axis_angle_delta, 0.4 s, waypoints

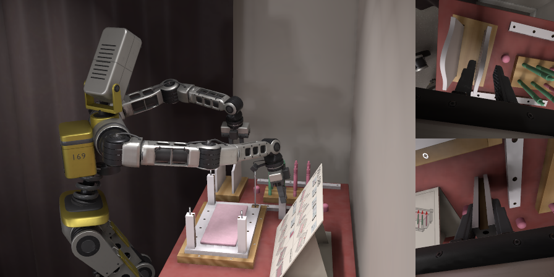R 651 -213 84, 21 -12 -97, 48 88 0, 26. L 571 74 191, 13 20 -97, 85 -53 0, 30. Base. Camera -122 -1878 951, 26 91 -32, 96 -29 -3

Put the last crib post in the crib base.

right position: 0.0 0.0 4.5; gripper: 0.0
left rotation: -0.24 -0.02 -0.97 0.1
base: 0.0 0.0 0.0
